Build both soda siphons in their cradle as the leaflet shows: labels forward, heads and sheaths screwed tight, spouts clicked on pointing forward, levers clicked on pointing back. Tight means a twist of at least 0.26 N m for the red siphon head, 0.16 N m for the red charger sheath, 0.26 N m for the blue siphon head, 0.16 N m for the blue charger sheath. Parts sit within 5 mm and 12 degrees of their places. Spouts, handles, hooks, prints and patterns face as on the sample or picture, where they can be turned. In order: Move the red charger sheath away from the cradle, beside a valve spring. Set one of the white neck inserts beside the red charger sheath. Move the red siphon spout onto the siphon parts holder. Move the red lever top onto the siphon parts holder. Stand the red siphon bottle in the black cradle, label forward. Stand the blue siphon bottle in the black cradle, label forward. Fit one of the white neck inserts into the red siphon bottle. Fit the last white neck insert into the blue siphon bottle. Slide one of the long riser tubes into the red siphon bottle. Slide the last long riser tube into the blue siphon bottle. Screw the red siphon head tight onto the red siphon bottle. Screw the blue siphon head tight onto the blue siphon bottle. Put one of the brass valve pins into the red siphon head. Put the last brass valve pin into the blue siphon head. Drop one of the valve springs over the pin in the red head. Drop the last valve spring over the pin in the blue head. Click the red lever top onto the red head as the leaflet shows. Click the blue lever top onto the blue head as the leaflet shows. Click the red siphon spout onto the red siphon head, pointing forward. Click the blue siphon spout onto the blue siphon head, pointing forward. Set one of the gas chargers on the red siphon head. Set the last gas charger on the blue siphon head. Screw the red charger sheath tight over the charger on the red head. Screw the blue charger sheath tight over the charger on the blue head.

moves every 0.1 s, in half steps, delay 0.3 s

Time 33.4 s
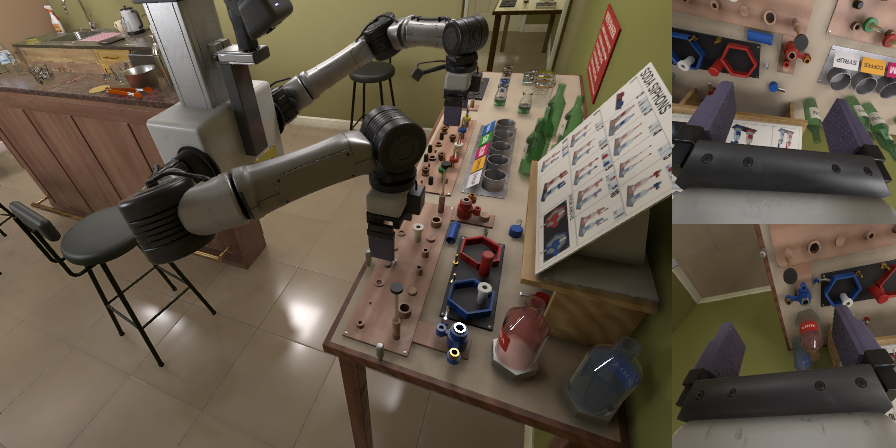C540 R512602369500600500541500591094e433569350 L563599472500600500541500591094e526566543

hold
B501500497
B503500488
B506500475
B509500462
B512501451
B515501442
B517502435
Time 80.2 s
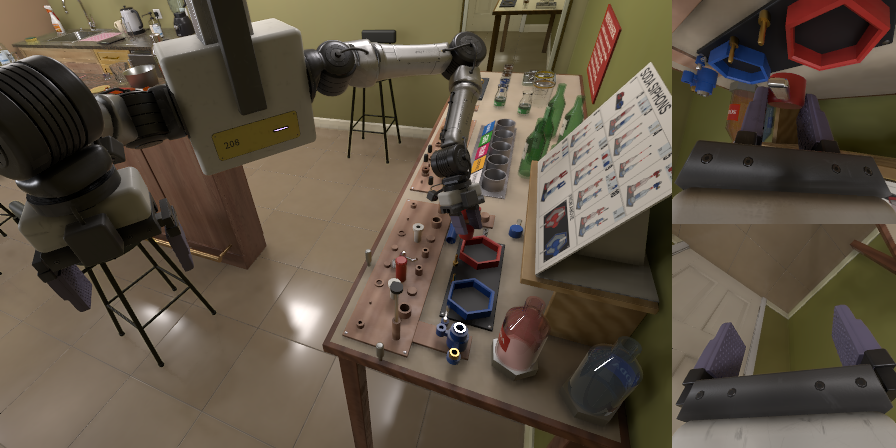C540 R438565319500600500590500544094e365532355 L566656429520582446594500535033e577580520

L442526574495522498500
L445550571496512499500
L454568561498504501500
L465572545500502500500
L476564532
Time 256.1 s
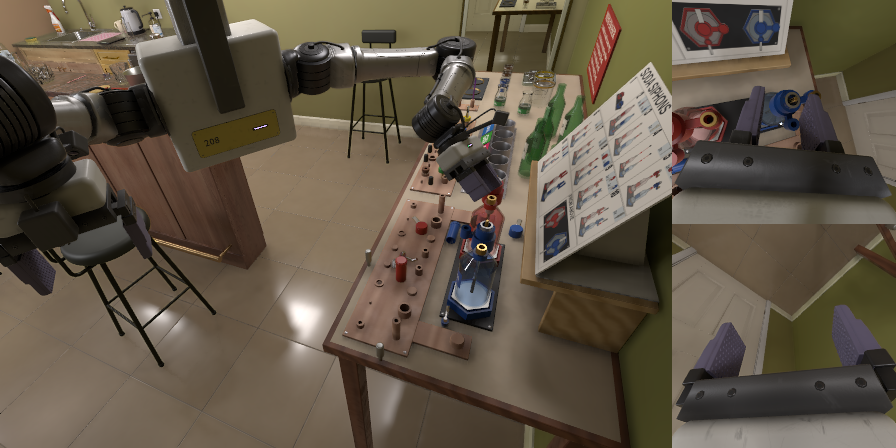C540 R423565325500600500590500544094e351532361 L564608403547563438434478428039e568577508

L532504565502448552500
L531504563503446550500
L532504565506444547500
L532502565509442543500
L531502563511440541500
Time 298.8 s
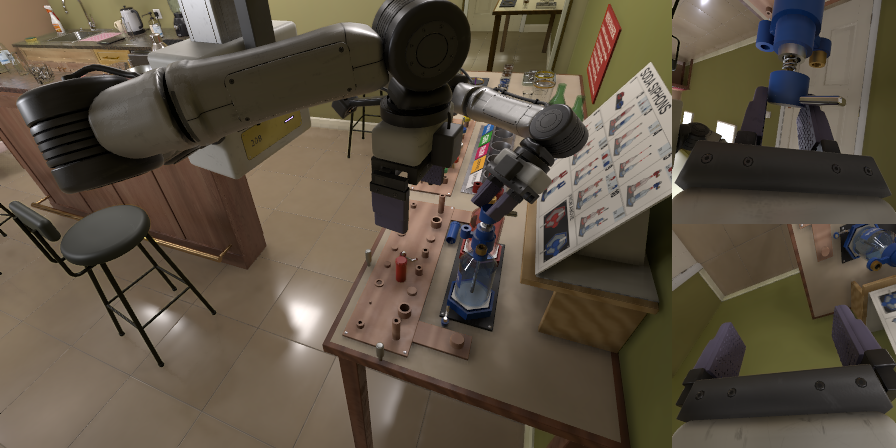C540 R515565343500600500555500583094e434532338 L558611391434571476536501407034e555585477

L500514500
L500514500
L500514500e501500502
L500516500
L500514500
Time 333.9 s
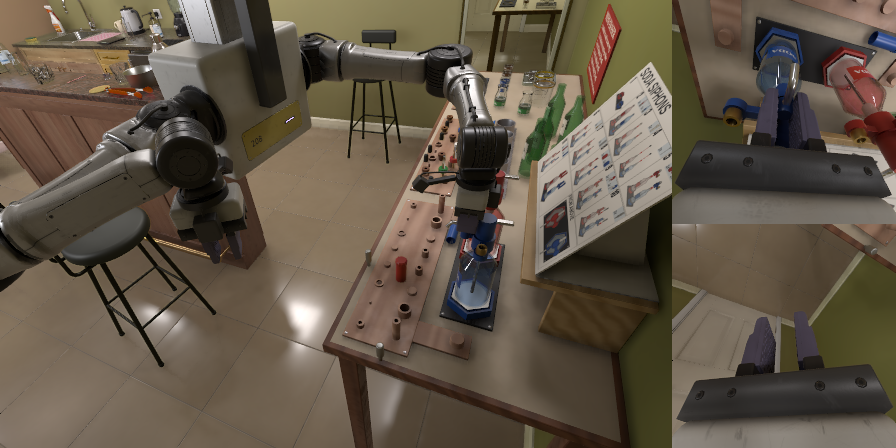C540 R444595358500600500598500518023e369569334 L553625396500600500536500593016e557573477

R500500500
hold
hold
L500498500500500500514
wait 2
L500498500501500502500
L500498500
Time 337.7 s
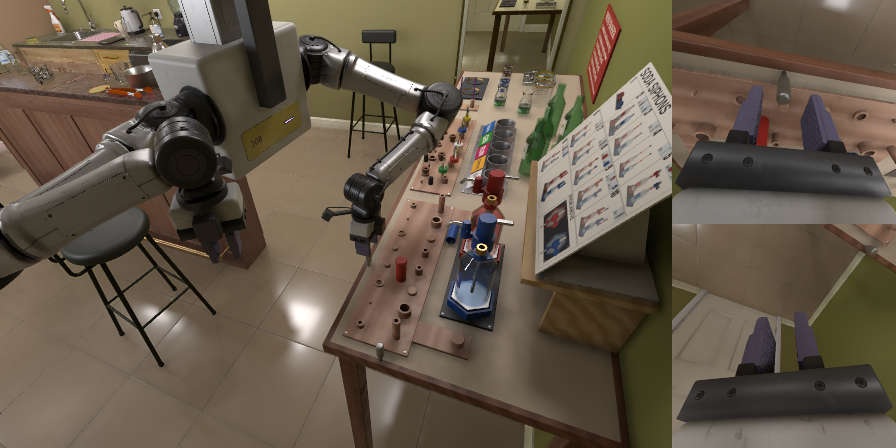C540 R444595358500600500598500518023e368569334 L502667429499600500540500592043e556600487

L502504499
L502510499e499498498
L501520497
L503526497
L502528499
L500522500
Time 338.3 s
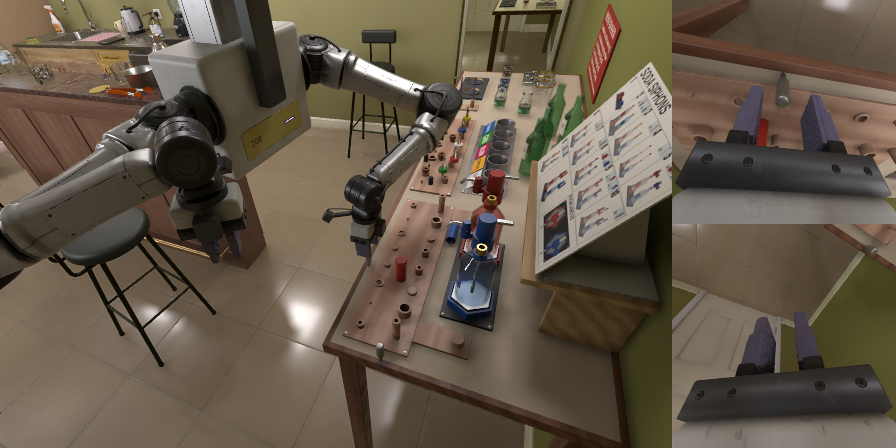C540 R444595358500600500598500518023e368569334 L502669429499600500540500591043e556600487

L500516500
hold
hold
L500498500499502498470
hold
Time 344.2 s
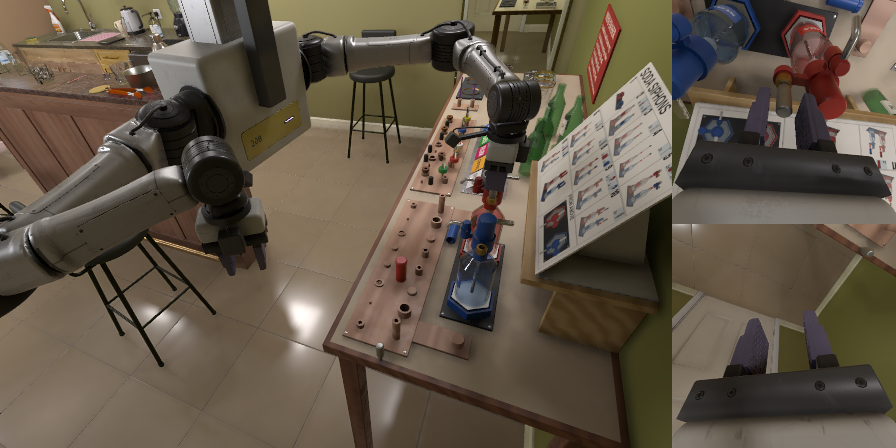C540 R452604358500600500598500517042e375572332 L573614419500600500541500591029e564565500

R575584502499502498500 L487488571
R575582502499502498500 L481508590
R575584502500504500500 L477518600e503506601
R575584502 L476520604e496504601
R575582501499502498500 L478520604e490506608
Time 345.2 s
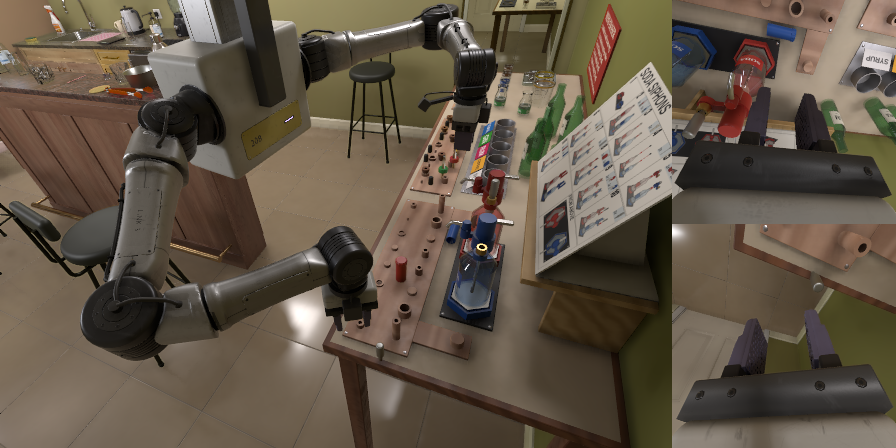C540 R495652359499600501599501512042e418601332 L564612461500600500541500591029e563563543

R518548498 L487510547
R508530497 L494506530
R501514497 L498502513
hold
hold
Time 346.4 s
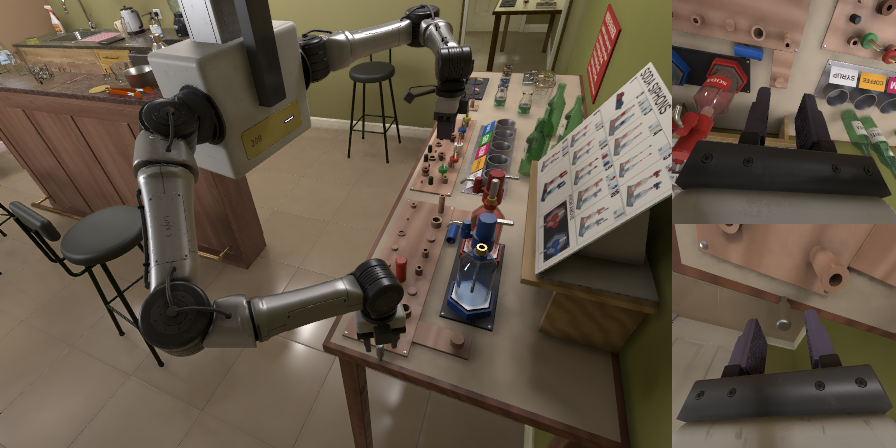C540 R504669358500600500599500511042e426610337 L560615479500600500541500591029e556566560

R500518500
R500510500
hold
hold
R500500500500502500471
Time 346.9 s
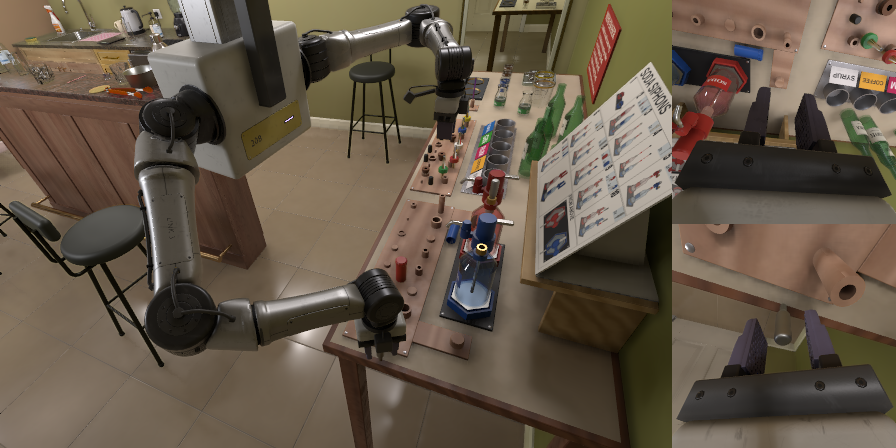C540 R504675358500600500599500511042e427612338 L560615479500600500541500591029e556566560

hold
R500500500500500500500
hold
hold
hold
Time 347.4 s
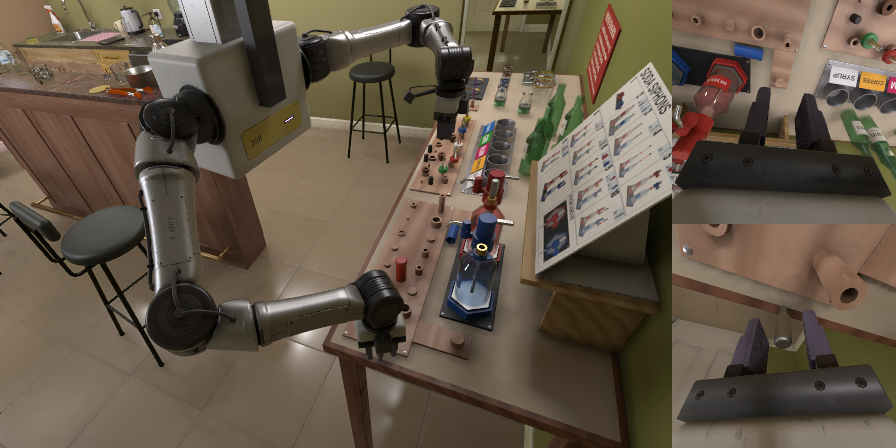C540 R504675358500600500599500510034e427612339 L560615479500600500541500591029e556566560

hold
hold
R500490500
R502476499
R507458502
R517442507
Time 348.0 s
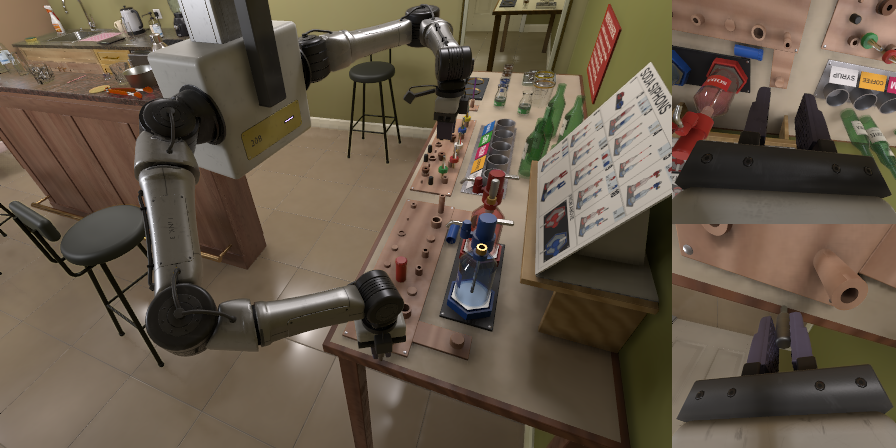C540 R504675358500600500599500510015e427612338 L560615479500600500541500591029e556566560

R538430516
R556424524
R568424529
R570424528
R568424529
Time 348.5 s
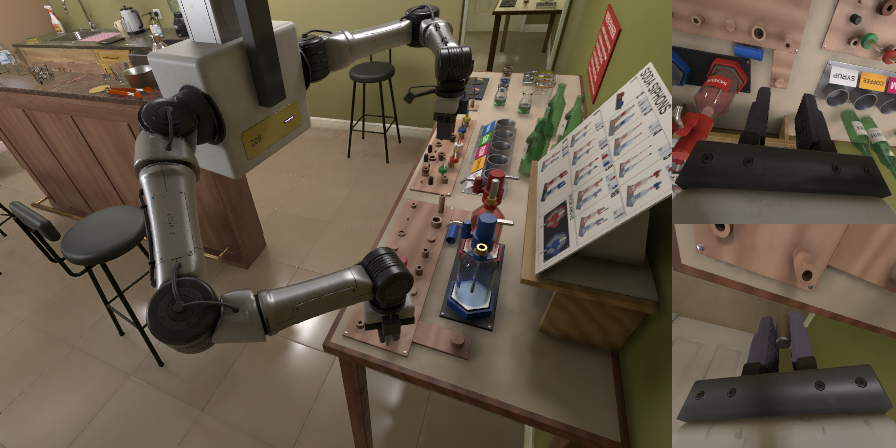C540 R512658361500600500599500510015e434606338 L560615479500600500541500591029e556566560

R568424529
R568424530
R570422530
R570424528
R568424529
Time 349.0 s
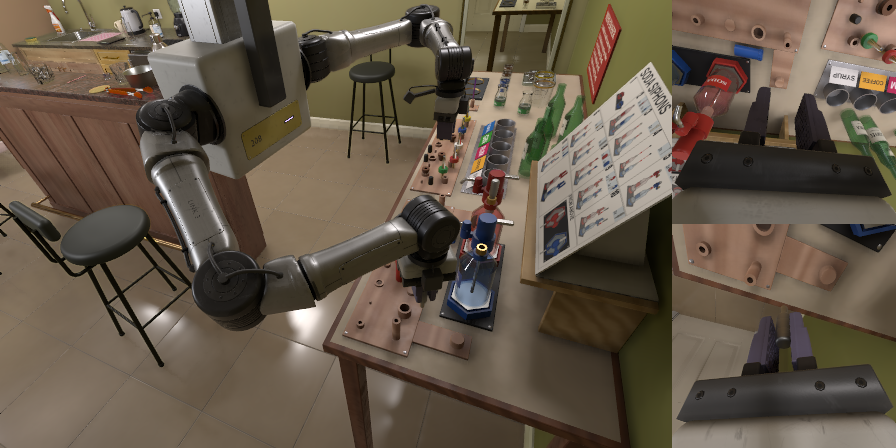C540 R529639368500600500599500510015e449600342 L560615479500600500541500591029e556566560

R566424529
R565428527
R560442525
R551458522
R533486514
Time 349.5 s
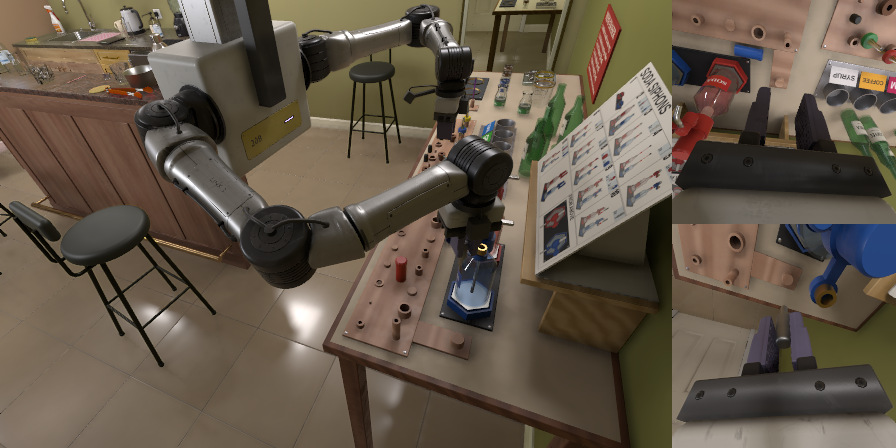C540 R547618376500600501599500510015e469588351 L560615479500600500541500591029e556566560

R515506507
R504512501
hold
hold
hold
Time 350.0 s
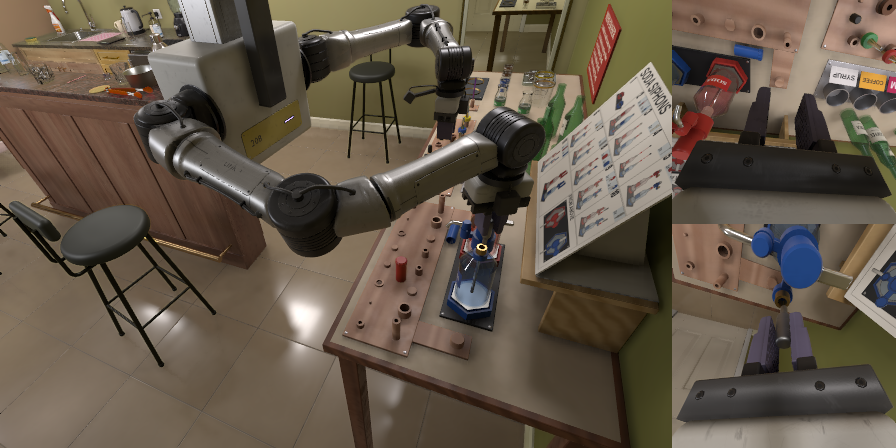C540 R557612380500600500599500510015e479581360 L560615479500600500541500591029e556566560

R496504501
R495508504
R497512503
R498514501
R500516500
R500514500
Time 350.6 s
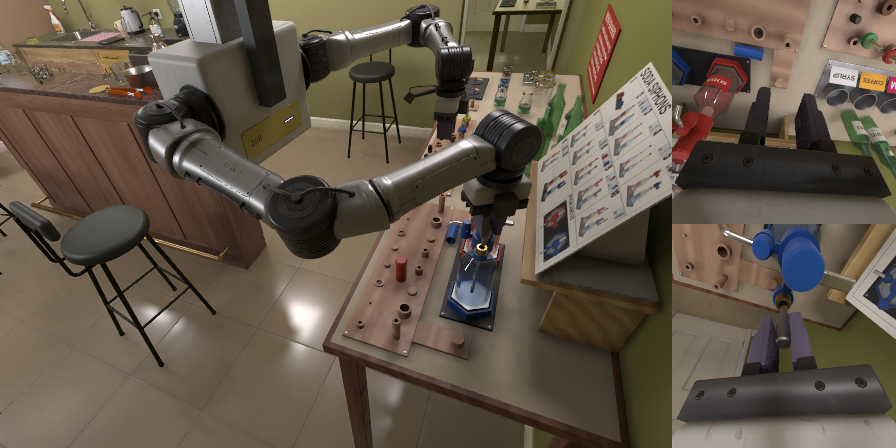C540 R556614381500600500599500510015e479582360 L560615479500600500541500591029e556566560

R500512500
R500508500
hold
R500502500
hold
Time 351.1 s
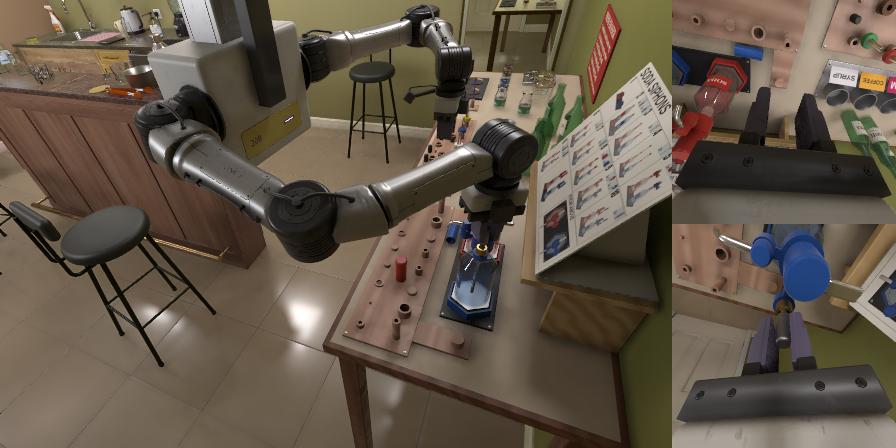C540 R556618381500600500599500510015e478584360 L560615479500600500541500591029e556566560

hold
R500500500500500500513
hold
hold
hold
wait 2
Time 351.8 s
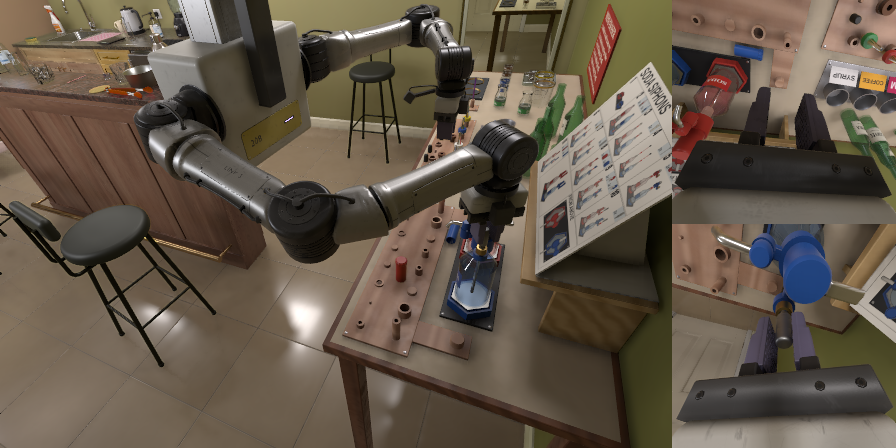C540 R556618381500600500599500510023e478584360 L560615479500600500541500591029e556566560

R500498500
R500488500
R500476500
R500456500
R500442500
R500450500e504466499
R500468500e501470497
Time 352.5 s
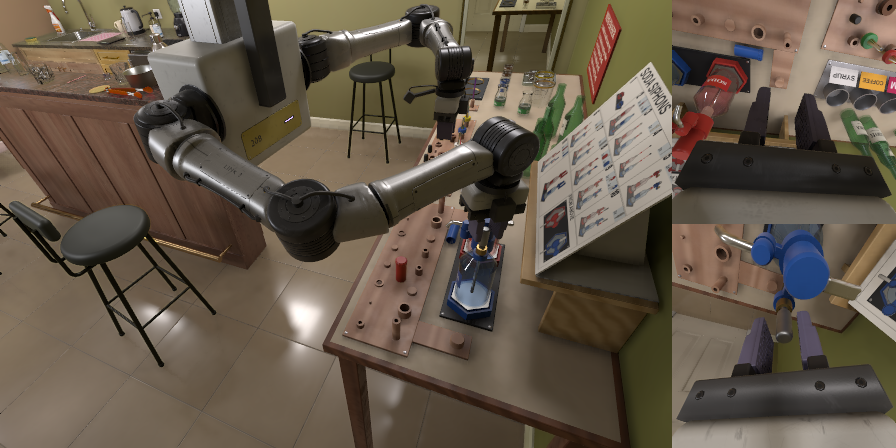C540 R556615381500600500599500510028e478582360 L560615479500600500541500591029e556566560

R500484500
hold
hold
hold
B500500504
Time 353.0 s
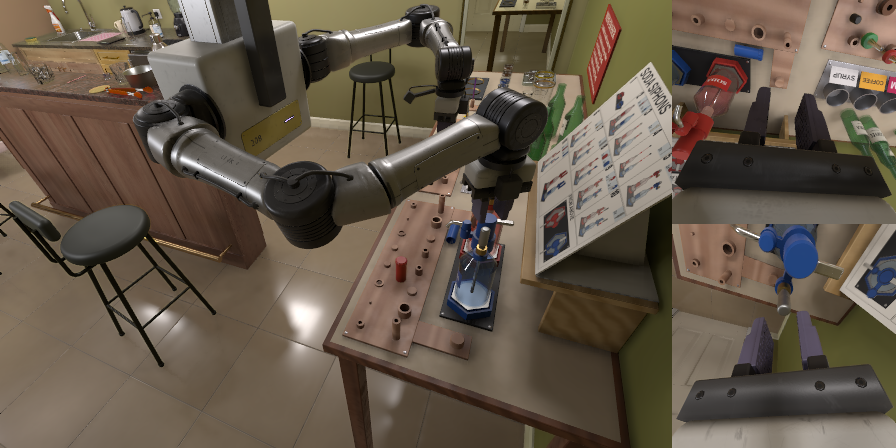C540 R556604381500600500599500510028e479575359 L560615479500600500541500591029e556566560

B500500516
B500500533
B500500549
B500500560
B500500566
B500500565
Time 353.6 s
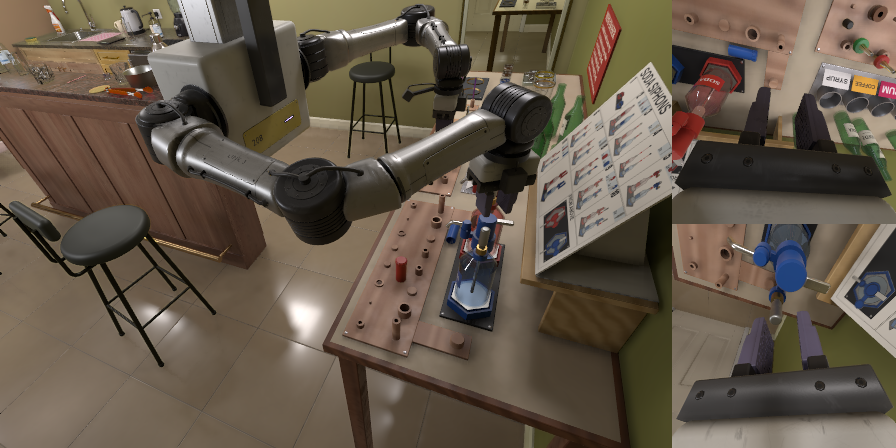C540 R561605387500600500599500515028e485575362 L560615485500600500536500593029e552566566

B500500559
R499500498 B500500548
B500500532
B500500515
hold
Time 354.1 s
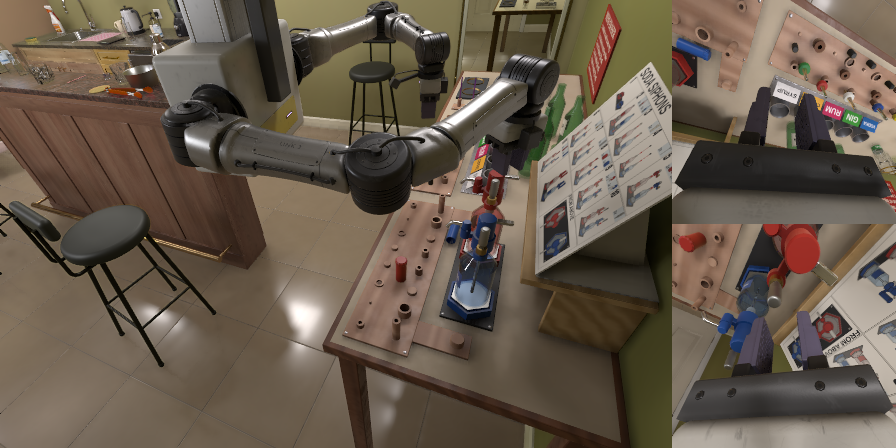C540 R579605422500600500592500540028e513575380 L553615517500600500512500599029e523566595

hold
hold
hold
R497500499500496500527
R495500498500492500500
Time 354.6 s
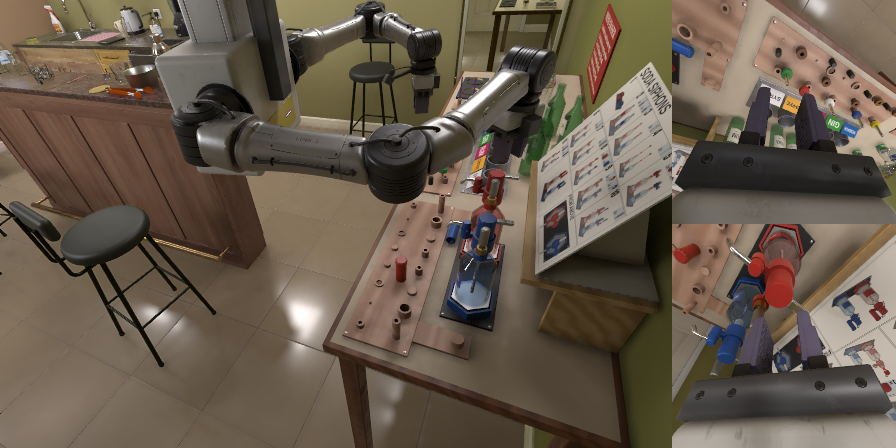C540 R581605428500600500590500543028e515575382 L551615522500600500508500600029e520566597

R490500497500486500500
R486500497500480500500e494492483
R479500495500472500500e491486476
R476500494500468500500e491490476
R475500494500466500500e489496474
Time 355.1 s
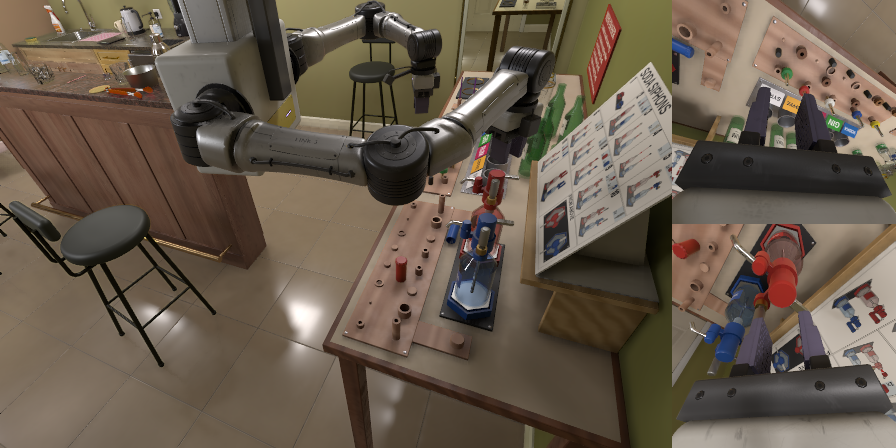C540 R579605428500600500586500550040e514575380 L551615522500600500508500600029e520566597

R475500494500464500500
R474502492500464500500
R469506492500464500500
R455522489500464500500
R441538485501466502500
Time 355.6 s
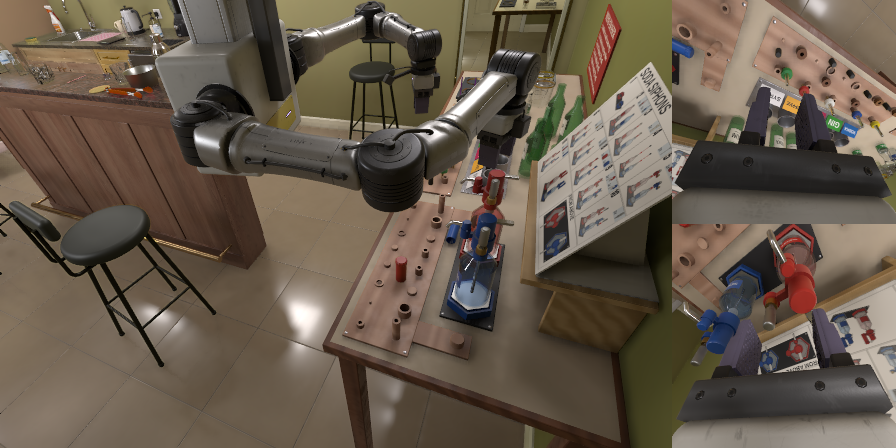C540 R573605426500600500569500572055e512573374 L551615522500600500508500600029e520566597

R434558483501476502500
R430570483500486500500
R430576483500492500500
R432578482
R432580482
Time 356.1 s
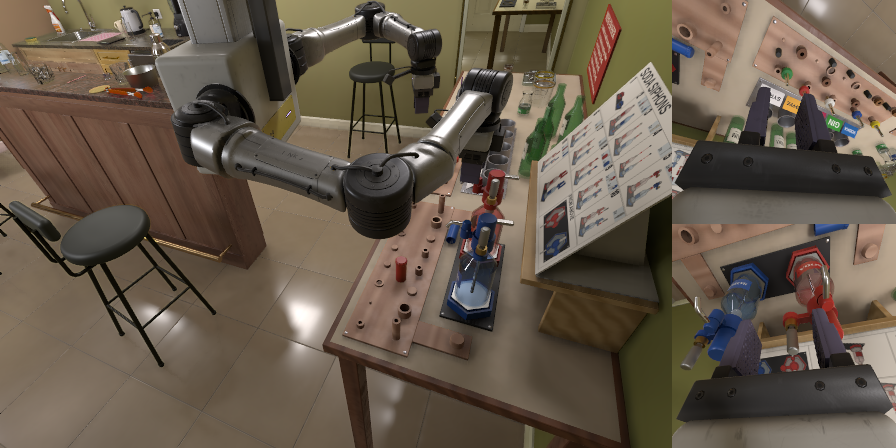C540 R560613423500600500544500590055e505579363 L551615522500600500508500600029e520566597

R433580484
R433580484
R434580483
R434578483
R440576486
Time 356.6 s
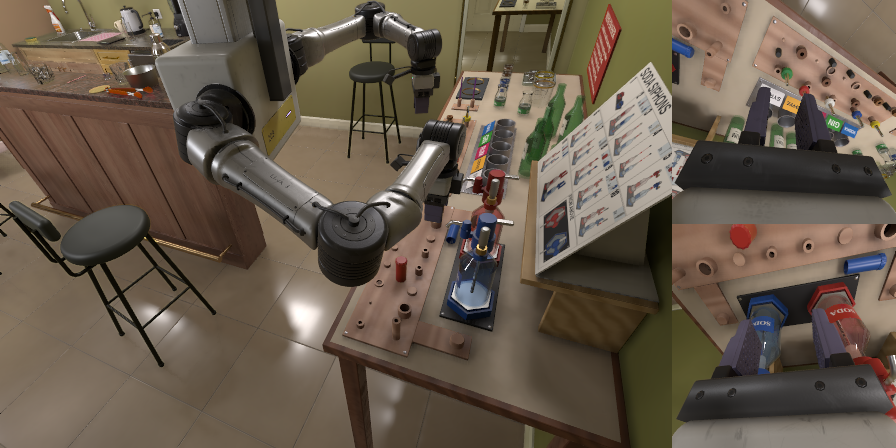C540 R541634418500600500540500591055e493591352 L551615522500600500508500600029e520566597

R455570489
R471562491
R485544495
R495528498
R498514501
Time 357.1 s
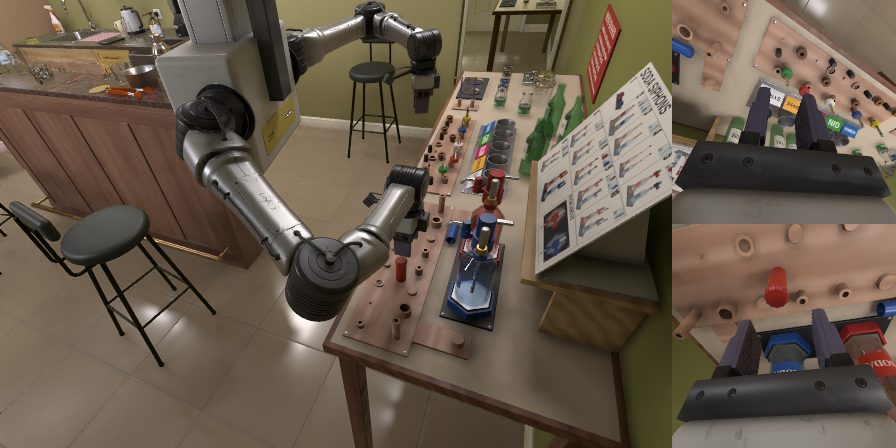C540 R525655414500600500541500591055e482601345 L551615522500600500508500600029e520566597

hold
hold
hold
R502506499
R502516499
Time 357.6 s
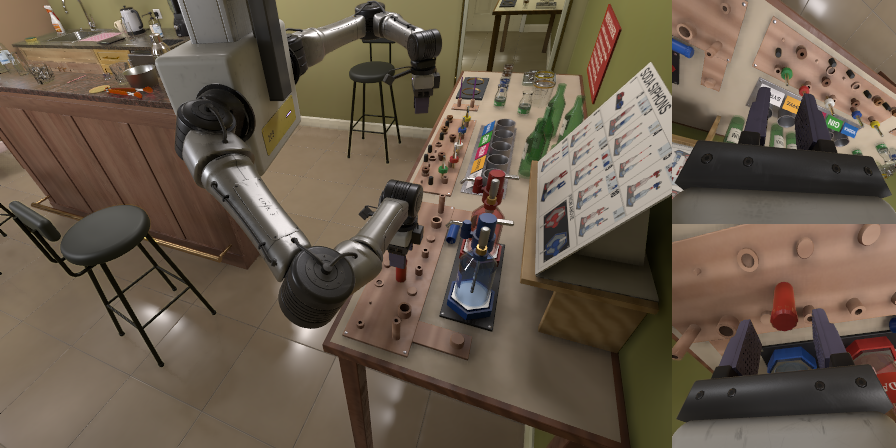C540 R523662414500600500540500591055e479604345 L551615522500600500508500600029e520566597

R500524500498500501500
R500526500
R500524500
R500518500
R500510500
hold
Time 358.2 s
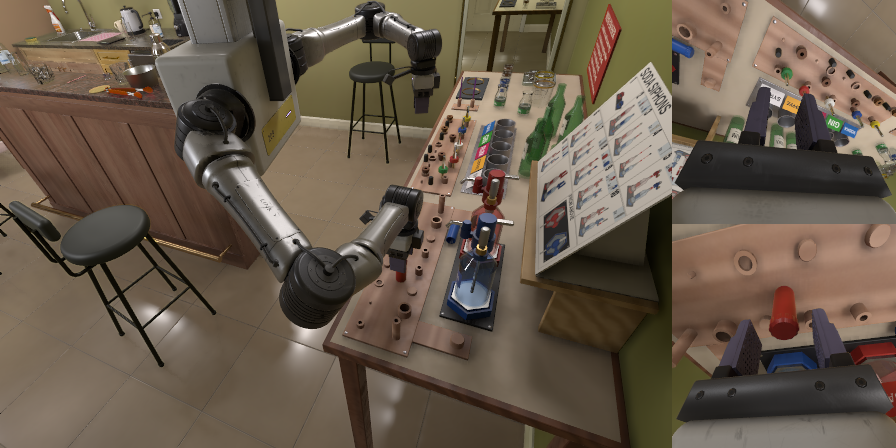C540 R523668414500600500540500591055e479607346 L551615522500600500508500600029e520566597

hold
R498500501500500500470
hold
R500500500
hold
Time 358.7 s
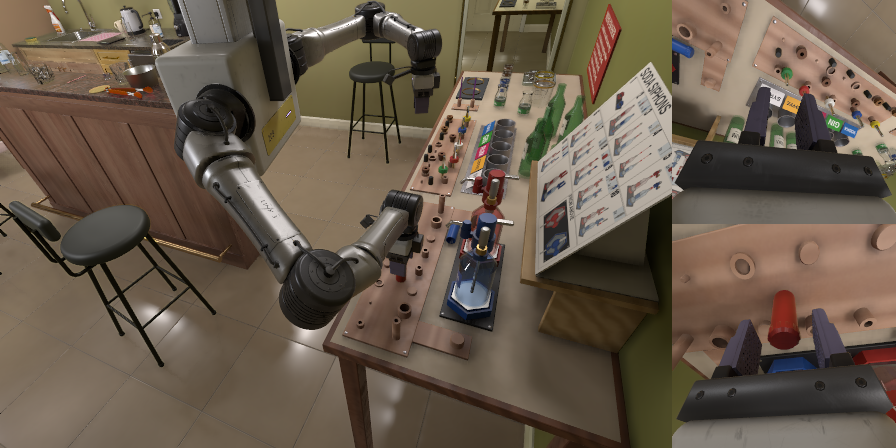C540 R523669414500600500540500591055e479608347 L551615522500600500508500600029e520566597

hold
hold
hold
hold
hold
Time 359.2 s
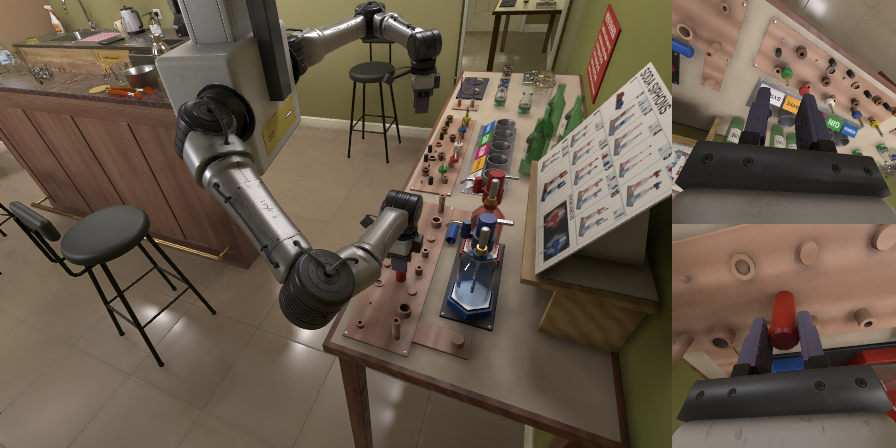C540 R523669414500600500540501591028e479608347 L551615522500600500508500600029e520566597

hold
R500490500
R500476500
R506456500500498500500
R513440502500496500500
R527424503500492500500
R540414505500486500500
R550408503500484500500
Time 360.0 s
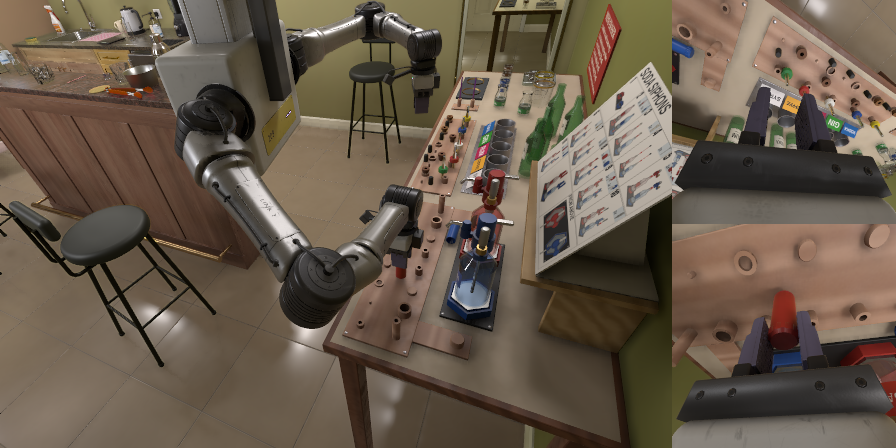C540 R523664414500600500540500592028e480605346 L551615522500600500508500600029e520566597

R553408504501482502500
R553408504501482502500
R553408506500482500500
R553406504499482498500
R551406505500482500500
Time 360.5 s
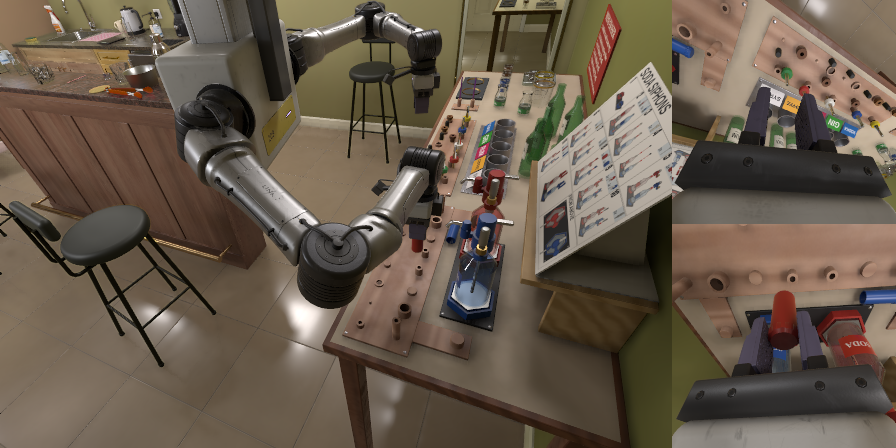C540 R535639415499600500526500596028e490591348 L551615522500600500508500600029e520566597

R551408505500484500500
R553408506500484500500
R555410506500482500500
R557414505500482500500e529426532 Le500502500
R557428505500484500500e525430534
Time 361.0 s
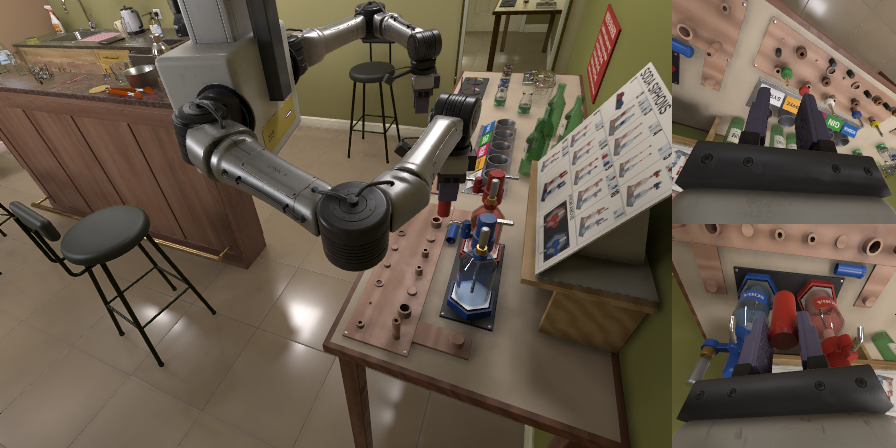C540 R548616416500600500512500599028e497580353 L551615522500600500508500600029e520566597

R555442504499486498500
R546468504500488500500
R542486504500492500500
R542506504499494498500
R539518503499494498500
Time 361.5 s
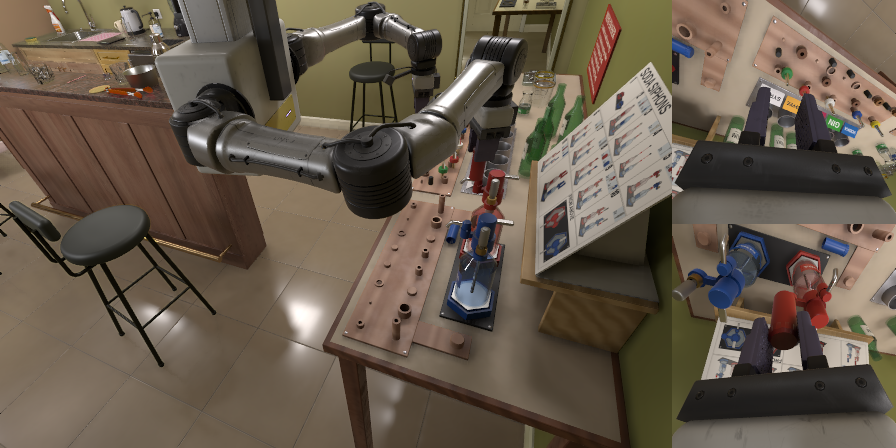C540 R563595417499600500496500600028e505564363 L551615522500600500508500600029e520567597

R527524503500494500500
R511522502
hold
R499504498
hold
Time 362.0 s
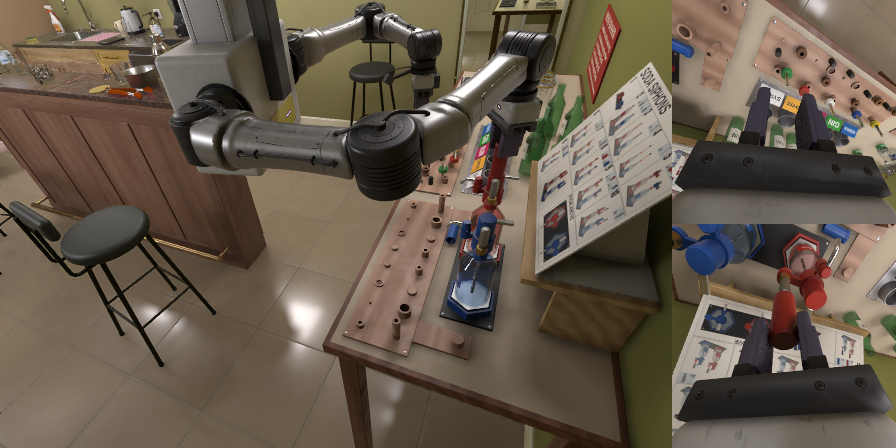C540 R574596418499600500489500599028e510564370 L551615522500600500508500600029e520567597

hold
R498504501499500498500
R496508501
R496512501497500499500
R498516501
